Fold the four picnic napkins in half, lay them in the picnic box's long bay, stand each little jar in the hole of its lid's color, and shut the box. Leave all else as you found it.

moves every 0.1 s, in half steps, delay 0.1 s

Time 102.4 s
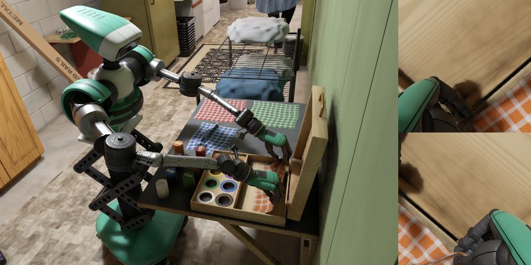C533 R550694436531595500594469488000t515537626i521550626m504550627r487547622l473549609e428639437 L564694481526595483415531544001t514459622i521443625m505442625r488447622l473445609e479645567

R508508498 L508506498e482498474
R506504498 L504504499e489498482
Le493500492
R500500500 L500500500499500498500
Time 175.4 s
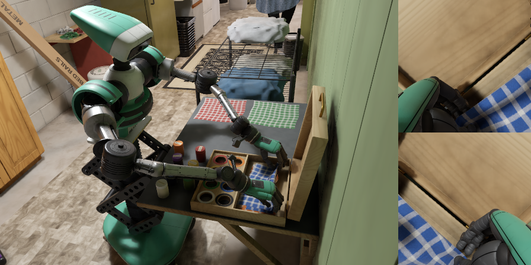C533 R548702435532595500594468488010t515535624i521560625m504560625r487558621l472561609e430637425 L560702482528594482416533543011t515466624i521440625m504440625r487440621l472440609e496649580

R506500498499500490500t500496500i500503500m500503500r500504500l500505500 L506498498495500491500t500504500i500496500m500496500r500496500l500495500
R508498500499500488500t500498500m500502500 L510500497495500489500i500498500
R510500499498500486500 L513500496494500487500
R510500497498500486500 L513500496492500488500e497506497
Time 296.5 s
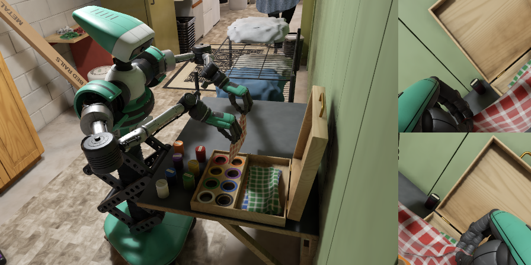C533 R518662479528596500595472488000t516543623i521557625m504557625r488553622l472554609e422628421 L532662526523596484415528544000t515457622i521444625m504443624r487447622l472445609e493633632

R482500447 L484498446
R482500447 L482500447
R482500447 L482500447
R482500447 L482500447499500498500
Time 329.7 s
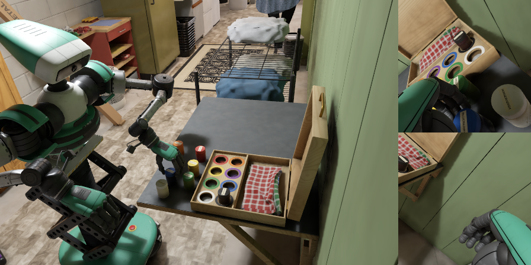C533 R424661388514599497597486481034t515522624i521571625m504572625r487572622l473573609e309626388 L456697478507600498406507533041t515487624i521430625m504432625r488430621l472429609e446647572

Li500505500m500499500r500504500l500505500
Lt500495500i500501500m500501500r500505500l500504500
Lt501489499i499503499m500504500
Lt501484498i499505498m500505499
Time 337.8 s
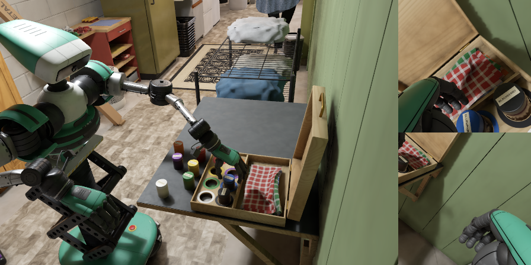C533 R424661388514599497597486481034t515522624i521571625m504572625r487572622l473573609e309626388 L513692460503600499406503533058t515490625i521417626m504417626r488416621l472414609e448641545

L475468520
L456480534500498500500
L441492548
L431500556501498502500e501502577
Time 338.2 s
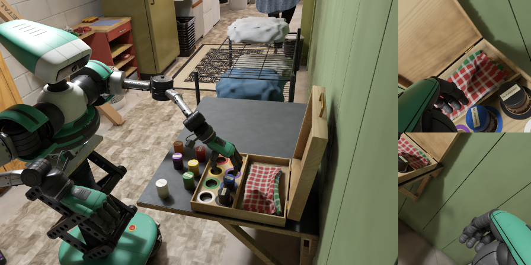C533 R424662388514599497597486481034t515522624i521571625m504572625r487572622l473573609e309626388 L507686464503600499406503533058t515490625i521417626m504417626r488416621l472414609e449640553

L429502558501498502500e499498575
L429502556
L429502556501498502500
L429500556
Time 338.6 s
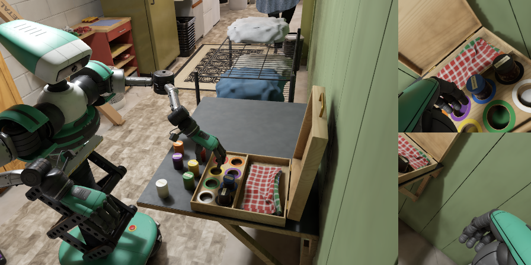C533 R424662388514599497597486481034t515522624i521571625m504572625r487572622l473573609e309627388 L493686476504600499405504531058t515490625i521417626m504417626r488416621l472414609e448640569

L427502559501498502500
L427502559e482496559
L429502558502498501500
L429502556502498501500
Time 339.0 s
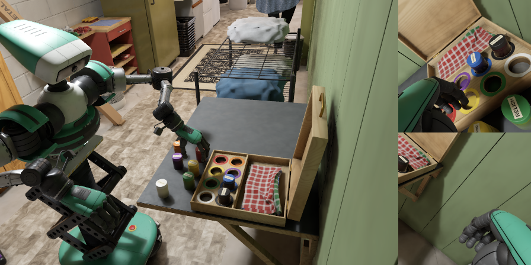C533 R424661388514599497597486481034t515522624i521571625m504572625r487572622l473573609e309626388 L478686488504600498405504530058t515490625i521417626m504417626r488416621l472414609e445641583

L432504553501498502500
L444510543
L459520533
L478530519
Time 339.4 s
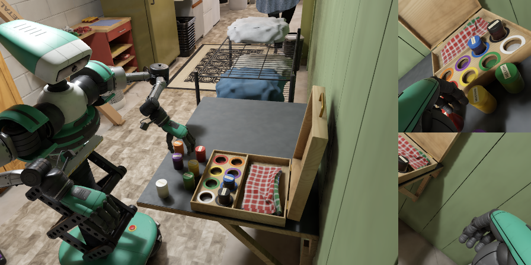C533 R424661388514599497597486481034t515522624i521571625m504572625r487572622l473573609e309626388 L465687499504600498404505528058t515490625i521417626m504417626r488416621l472414609e440641593

L492534507
L498534501e499506498
L498530501
L500520500
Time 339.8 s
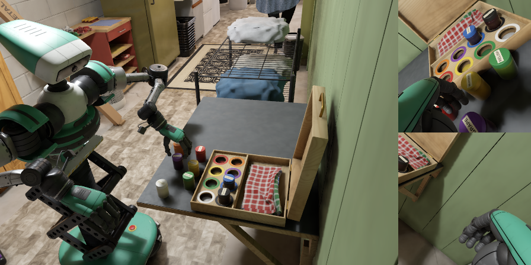C533 R424661388514599497597486481034t515522624i521571625m504572625r487572622l473573609e309626388 L462694501503600499404504528058t515490625i521417626m504417626r488416621l472414609e438643595

L500514500
L500506500
hold
hold
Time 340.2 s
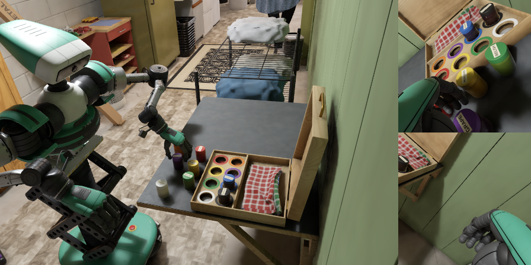C533 R424661388514599497597486481034t515522624i521571625m504572625r487572622l473573609e309626388 L462697501503600499404504528058t515490625i521417626m504417626r488416621l472414609e438644595

Lt500497500i500502500m500503500r500503500l500502500
Lt500495500i500504500m500506500r500505500l500504500
Li500504500r500505500l500504500
Lt500496500i500505500m500506500r500505500l500504500
Lt500496500i500505500m500506500r500505500l500504500
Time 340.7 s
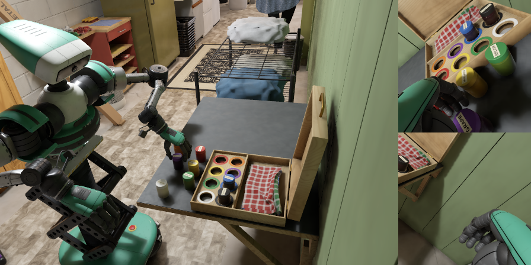C533 R424661388514599497597486481034t515522624i521571625m504572625r487572622l473573609e309626388 L462697501503600499404504528049t515486625i521421626m504422626r488421621l472418609e438644595

Lt500501500i500506500m500506500r500505500l500504500
Lt500501500i500506500m500506500r500505500l500504500
Li500506500m500506500r500505500l500504500
Li500507500m500506500r500505500l500504500
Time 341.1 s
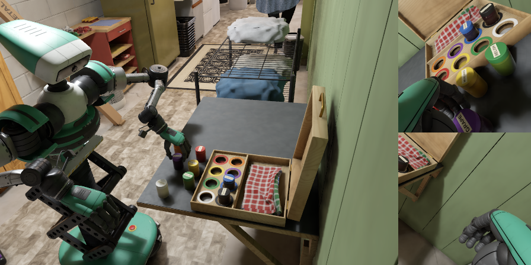C533 R424661388514599497597486481034t515522624i521571625m504572625r487572622l473573609e309626388 L462697501503600499404504528042t515486625i521428626m504430626r488427621l472423609e438644595

Li500507499m500502499r500505500l500504500
Li500504500m500500499r500505500l500504500
Lt501492499i500502499m500503499r500508500l500509500
Lt501486498i500504499m500505499l500509500
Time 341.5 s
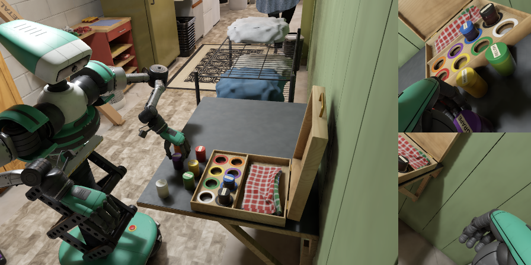C533 R424661388514599497597486481034t515522624i521571625m504572625r487572622l473573609e309626388 L462697501503600499404504528040t515487625i521433626m504432625r488434622l472429609e438644595

Li500505498
Li499507498m500506498r500502500l500504500
Li499508498
hold
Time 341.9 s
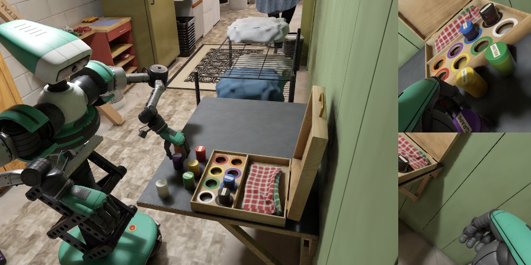C533 R424661388514599497597486481034t515522624i521571625m504572625r487572622l473573609e309626388 L462697501503600499404504528037t515485624i521432625m504433626r488439622l472437610e438644595

hold
L500494500
L500488500
L500478500
L500470500
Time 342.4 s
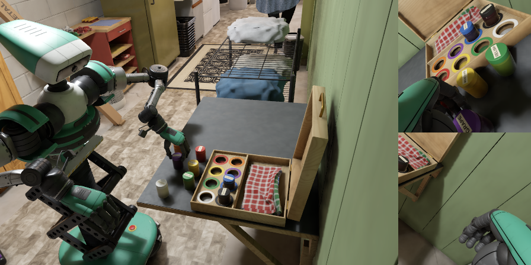C533 R424661388514599497597486481034t515522624i521571625m504572625r487572622l473573609e309626388 L462696501503600499404504528037t515485624i521433625m504433626r488440622l472438610e438644595

L500456500
L502446499t500486498
L505438496t500485498i500508498
L511436495t500483498i500509498m501506498
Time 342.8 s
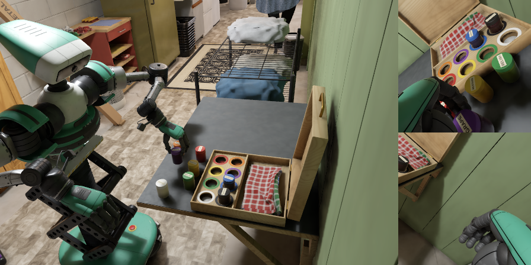C533 R424661388514599497597486481034t515522624i521571625m504572625r487572622l473573609e309626388 L462688501504600499404504528037t515485624i521433625m504433626r488440622l472438610e439641595

L526446488e511474486
L543462481
L563480473m500507498
L576492468500502500500
